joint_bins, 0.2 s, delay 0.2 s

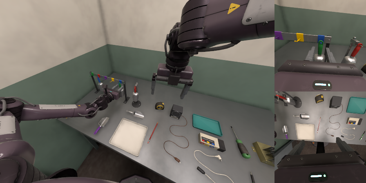R joints 163 4 -139 102 -34 64 -172, 443 -36 371, 0 0 -100, 0 -100 0, 110. L joints 79 68 -120 103 37 -23 79, 648 287 182, 98 -17 -11, -17 -99 0, 36. Torso joints 719. Base. Camera 137 22 637, 72 17 -67, 23 -97 0

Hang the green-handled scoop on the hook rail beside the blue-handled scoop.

128 128 128 128 128 128 128 255 128 127 128 127 128 128 128 84 128 128 128 128
